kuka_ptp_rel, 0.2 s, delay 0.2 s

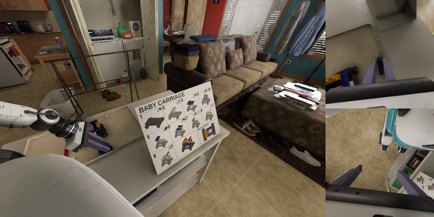R joints 114 52 -70 136 -51 104 -88, 242 -185 285, 0 0 -100, 0 100 0, 128. L joints 38 123 -88 122 -37 21 -80, 257 465 35, 42 -28 -87, -56 -83 0, 23. Torso joints 327. Base. Head 35 38. Camera 141 50 529, 65 45 -62, 57 -82 0

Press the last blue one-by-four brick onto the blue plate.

R: PTP_REL {A1 -0.01, A2 0.12, A3 0.04, A4 0.08, A5 0.02, A6 0.00, A7 -0.04}
L: PTP_REL {A1 0.16, A2 1.77, A3 1.23, A4 0.47, A5 0.38, A6 1.72, A7 0.36}
L: GRIP(0.2)
